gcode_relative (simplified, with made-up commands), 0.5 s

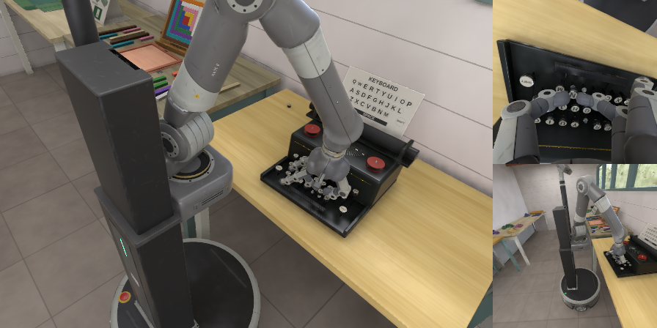R 368 -241 68, 12 9 -99, -28 96 5, 9, tips 0 -20 158, 30 111 168, 0 12 160, -30 111 167. Base. Camera -283 -576 784, 52 53 -67, 74 -67 5

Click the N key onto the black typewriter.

G91 G1 X2.2 Y0.8 Z-7.3 A0.1 B0.3 C-0.7 S0.0
